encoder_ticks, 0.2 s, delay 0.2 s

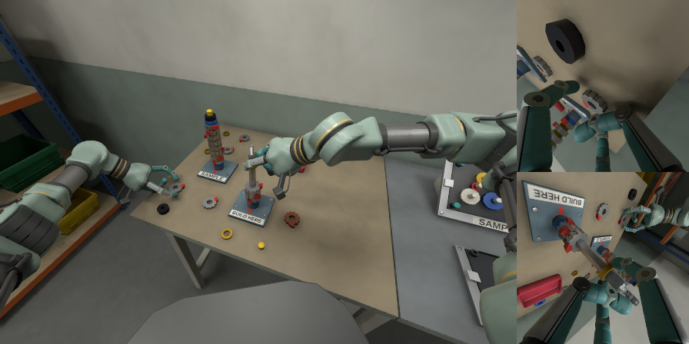R joints 95 47 -95 128 72 -59 65, 520 -73 187, 54 52 -66, 46 47 75, 36, tips 0 28 102, 22 12 151, -22 12 151. L joints 68 30 -64 38 137 -94 -58, 646 217 4, 5 -67 -74, -7 74 -67, 65, tips 0 -28 102, 41 -24 147, -40 -23 147. Torso joints 312. Base. Head -9 43. Camera 109 -13 553, 72 -11 -68, -15 -99 0
3127,2587,972,3501,2864,1380,2791,36,0,28,102,22,12,151,-22,12,151,2821,2384,1321,2482,3609,980,1384,65,0,-28,102,41,-24,147,-40,-23,147,312,0,0,2048,1947,2535

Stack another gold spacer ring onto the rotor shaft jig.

2995,2583,967,3487,2710,1407,2802,32,0,28,101,19,11,150,-19,11,150,2821,2384,1321,2483,3609,981,1385,65,0,-28,102,41,-23,146,-41,-23,147,312,0,0,2048,1947,2535
